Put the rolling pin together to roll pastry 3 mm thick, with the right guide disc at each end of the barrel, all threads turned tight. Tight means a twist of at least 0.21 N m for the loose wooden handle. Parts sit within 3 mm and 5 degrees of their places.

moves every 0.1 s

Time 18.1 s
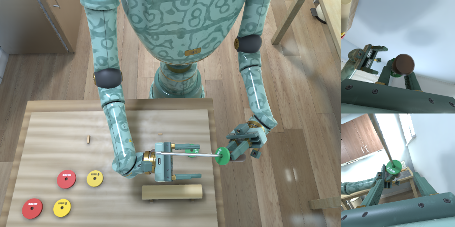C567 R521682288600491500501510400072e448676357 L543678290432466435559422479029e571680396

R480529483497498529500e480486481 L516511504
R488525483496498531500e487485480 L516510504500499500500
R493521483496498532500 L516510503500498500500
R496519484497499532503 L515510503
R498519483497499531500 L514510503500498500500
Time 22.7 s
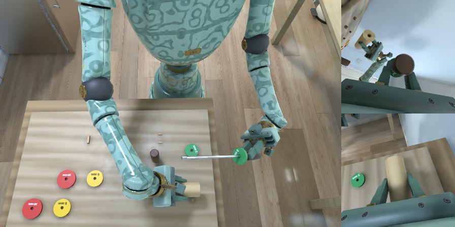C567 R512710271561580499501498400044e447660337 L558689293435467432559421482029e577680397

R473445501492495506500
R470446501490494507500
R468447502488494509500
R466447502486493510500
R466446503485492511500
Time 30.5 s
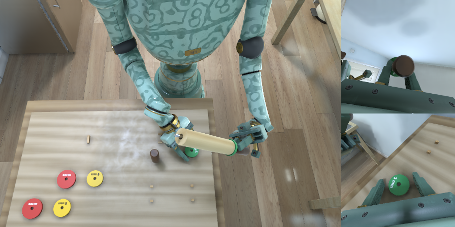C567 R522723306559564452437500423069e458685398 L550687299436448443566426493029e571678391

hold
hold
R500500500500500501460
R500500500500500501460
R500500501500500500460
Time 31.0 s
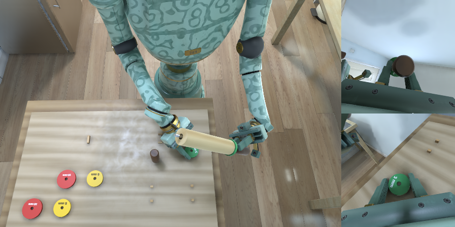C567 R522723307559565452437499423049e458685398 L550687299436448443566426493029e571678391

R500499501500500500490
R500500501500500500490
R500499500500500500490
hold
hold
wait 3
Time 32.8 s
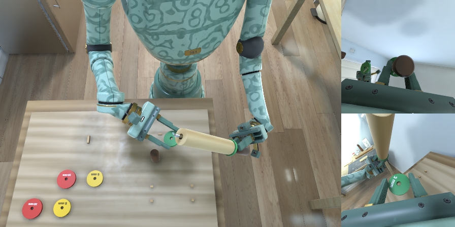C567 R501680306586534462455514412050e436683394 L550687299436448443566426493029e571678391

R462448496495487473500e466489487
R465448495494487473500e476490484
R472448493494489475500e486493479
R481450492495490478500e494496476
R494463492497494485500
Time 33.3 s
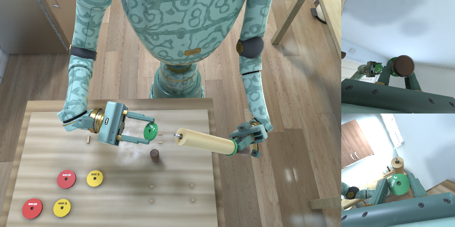C567 R487655303598492480482519404050e424679384 L550687299436448443566426493029e571678391

R504478494499497493500
R506490497
hold
hold
hold
R505495498
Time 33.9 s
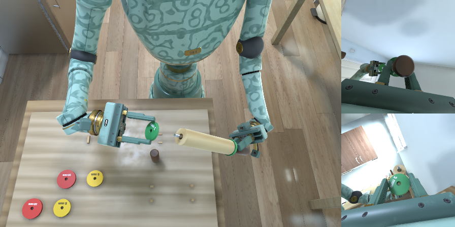C567 R489651302598489481484519403050e425679380 L550687299436448443566426493029e571678391

R511489496
R519482492500499499500
R525478489
R524482490e514499480
R520491494500500500500e514501487
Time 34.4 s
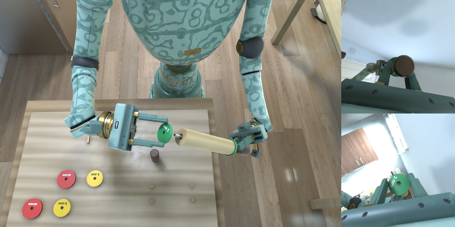C567 R499643297598488482485520403050e429678372 L550687299436448443566426493029e571678391

R514500498
R510505500
R507505501
R505504501
hold
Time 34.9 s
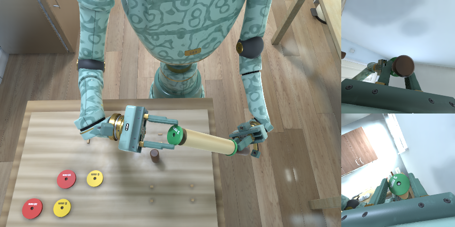C567 R504645296598488482485520403050e433679371 L550687299436448443566426493029e571678391

hold
hold
R502502501
R505504501
R506505501
R505504501500500500522
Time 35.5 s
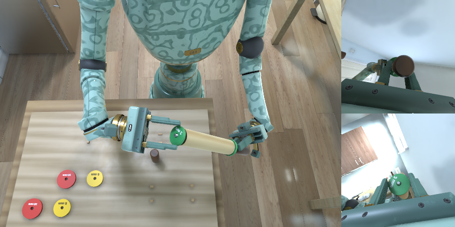C567 R506646297598488483485520403050e434680371 L550687299436448443566426493029e571678391

hold
hold
hold
hold
hold
R493504502
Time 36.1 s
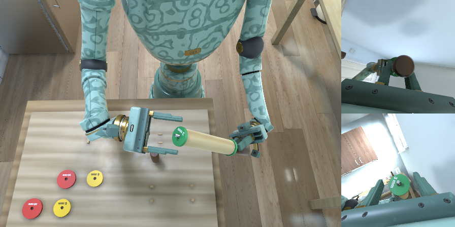C567 R506647297598488483485520403072e435680371 L550687299436448443566426493029e571678391

R485510505
R472521509499498502500e485499515 L500498500499499502500
R463529511498496505500e479496515 L501498499499498501500
R466533511494493513500 L502498497500497501500
R476533510491489520500 L504497496500497501500
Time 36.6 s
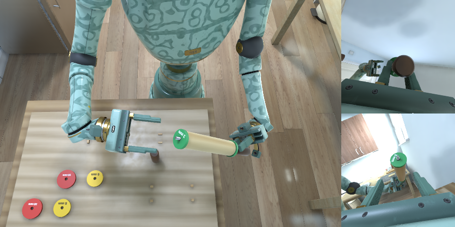C567 R491660301599500490490512401072e425678377 L550687298438448441567426495029e571678391

R486528507489487524500 L504497497499497502500
R491525505489486525500e477480476 L504498497499496501500
R494522504489486526500e483481474 L504498497500496501500
R495520503489486525497e487481474 L503498497500497501500
R496518502489487525500e490481475 L503497498499497502500
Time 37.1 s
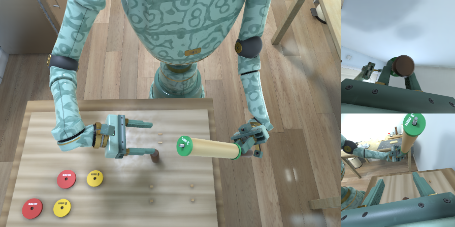C567 R488673303590543509514493401069e414668365 L552686296442448438567425500029e570678391

R497518501489487525497e494482475 L503497497499497501500
R498517501489487525500e498483475 L503498497499497501500
R498517501489487525500e501485475 L503498498499497501500
R498516500489487525500e505486476 L504497498499496502500
R499516499489487525495e509488476 L503498498500496501500
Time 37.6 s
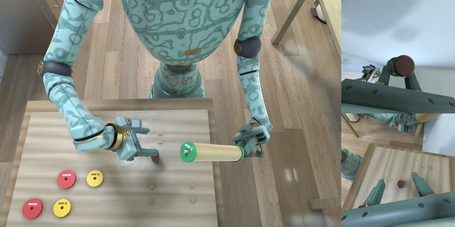C567 R487682303558580515541487410061e414660353 L554686295446447434567426505029e569678391

R499516498489486525500e512489477 L503497497499497501500
R500517498489487525500e515491478 L503498498499497501500
R501517497489487525500e518493480 L504497497499497501500
R501519497489487524500e521497482 L503498497500496501500
R501523497490488522500e523502487 L503497497499497501500
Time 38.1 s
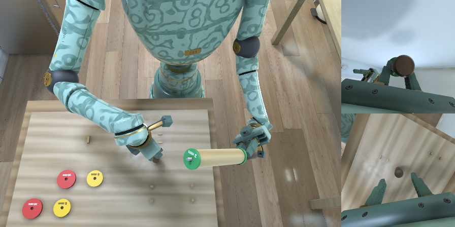C567 R487692302515599506566495425061e422656342 L556686293450448431566425508029e568678391

R502526497492489520500e523506493 L503498498499497502500
R503524498495493512500
R502519499497497505500 L501498500500499501500
R501511501499500501500
hold
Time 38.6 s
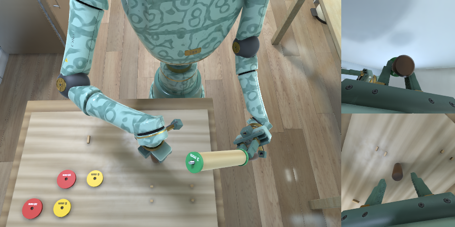C567 R488702301499600500572501431061e429659341 L557686292451448430566425510029e567678391

hold
hold
hold
R499504501
R499510501
R500517502500500499500
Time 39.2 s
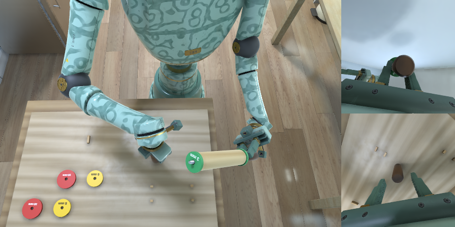C567 R487705301500600500572501430061e430660342 L557686292451448430566425510029e567678391

R500521502
R500522502
R500520501
R500514501
R500509501
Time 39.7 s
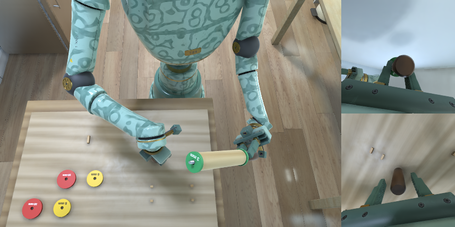C567 R488714301500600500572500430061e431665346 L557686292451448430566425510029e567678391

hold
hold
hold
R500499500499500500460
hold
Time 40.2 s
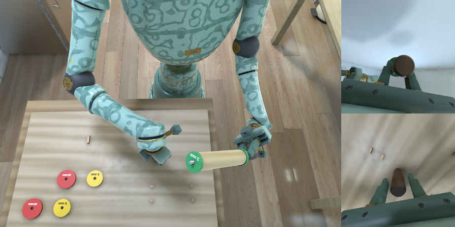C567 R488715301500600500572500430047e431665346 L557686292451448430566425510029e567678391

R500500501500500500500
hold
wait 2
R500492500
R499482499e499496495
R499465496500499499500
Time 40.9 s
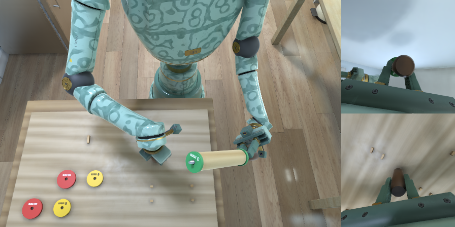C567 R487712301500600500572500430029e431664346 L557685292451448430566425510029e567678391

R498452494499497497500
R497444490499494495500
R497442487499491492500e488475483
R498442484498489489500e489477486
R498442483497487487500e490478488
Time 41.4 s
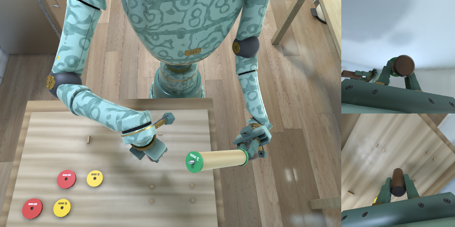C567 R486685295512599498579489440029e425653338 L557686292451448430566425510029e567678391

R498442482497484485500e492479489
R499442482497482484500e495481489
R499443481496482483500e499483489
R500444480496481482500e503483488
R502446481496480481500e508483487
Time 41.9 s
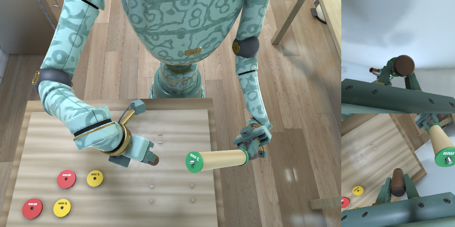C567 R486655285541591500587462468029e423643332 L557686292451448430566425510029e567678392

R503448481496479480500e511482485
R505453482495480480500e514482485
R508457484495480481500e515479485
R514466487496481482500e517481486
R519477491497483484500
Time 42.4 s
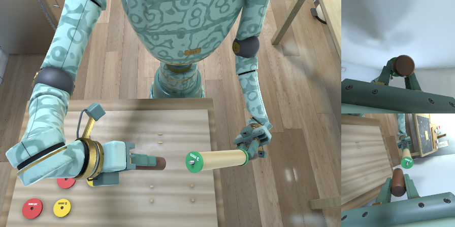C567 R489631276567573515573432503029e430632324 L557685292451448430566425510029e567678391

R519492496498490490500
R515501500498496496500
R508504502
hold
R500500501
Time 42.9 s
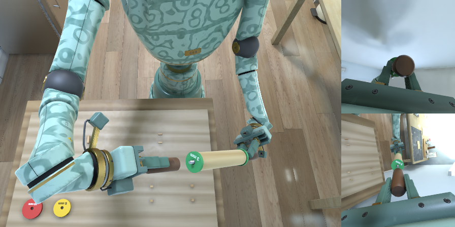C567 R496630275572567519566426511029e436633322 L557685292451448430566425510029e567678392

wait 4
R500500502
hold
hold
hold
R504502502
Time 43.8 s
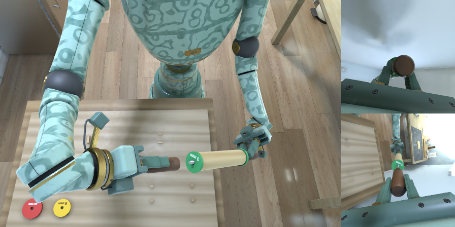C567 R496631275572567519566426511029e435633322 L557686292451448430566425510029e567678392

R508506503500500499500
R513512505
R516516506500499499500
R515515505500499499500
R512511504
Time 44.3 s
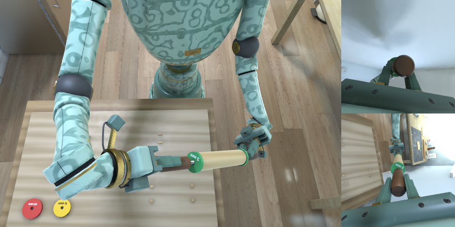C567 R503637277573566520565425511029e439639324 L557686292451448430566425510029e567678392

R509507504
R508506504
R506505503e508506502
R505504502
hold
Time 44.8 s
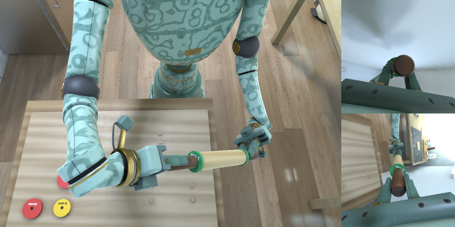C567 R506640279573565520565424511029e442642325 L557686292452447430566426510029e567678391

R501501501
hold
hold
R501500501518516505500
R501500501535532510500
R500500501543540512500e484491499
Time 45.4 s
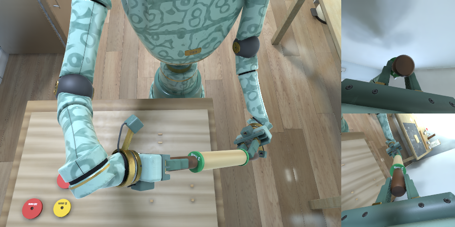C567 R506640278573565520568434469029e439640324 L557686292451448430566425510029e568678392

R500500501544540512500
R501500501544540512500
R501500501541537511512
R500500501526524507500e493495500
R500499501510510503500
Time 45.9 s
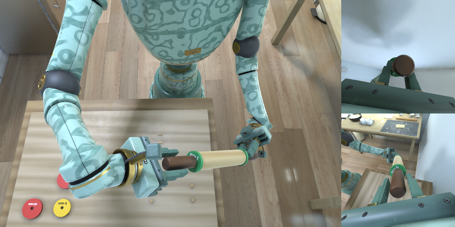C567 R506641279573565521539486409041e432635324 L557686292451448430565425510029e568678391

R500499501
hold
hold
hold
R500499501482484495500 L500498501499500502500
R500499501465469490500
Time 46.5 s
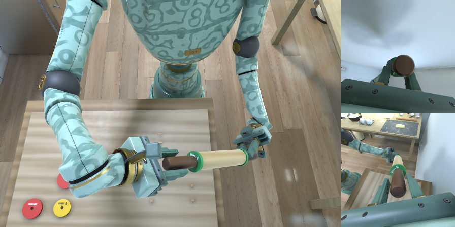C567 R506641279573566520545477414041e433636324 L557686292451448430566425510029e568678391

R500499501458462488500e515513501
R500500501458461488500
R501500501458461488500
R501499501457461488500e518510501
R500499501457461488500
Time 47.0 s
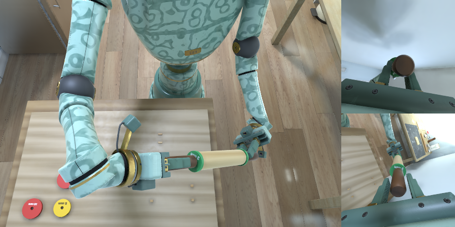C567 R506641279573565521568428487041e441642325 L557686292451447430566425510029e567678391

R500500501457462488500
R500500500457462488500e508503500
R500500500457461489500e503500500
R500499501457461489500e501499499
R500499502457461488500e500500500
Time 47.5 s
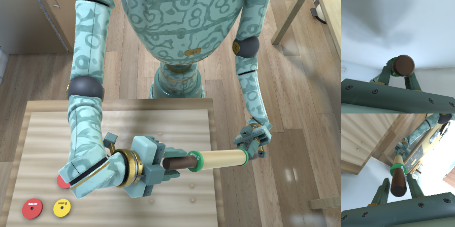C567 R506641278573566520521450584041e445643325 L557686292451447430566425510029e567678391

R500499501457461488500e499500500
R500499501457461488500e500499500
R500500501457461488500e500500500
R500499501457461488500e500500500
R500500501457461488500e500501500
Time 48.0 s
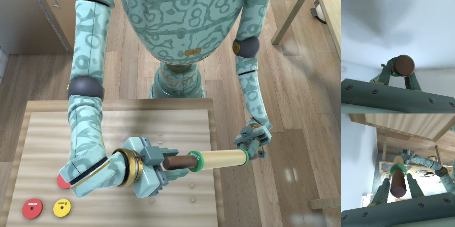C567 R506641279573566520453526584041e445643325 L557686292451447430566425510029e567678391

R500499500457461488500e499500500
R500499501457461488500e499500500
R499499501460464489480e500500500
R500499501474477493500
R500500501490491497500
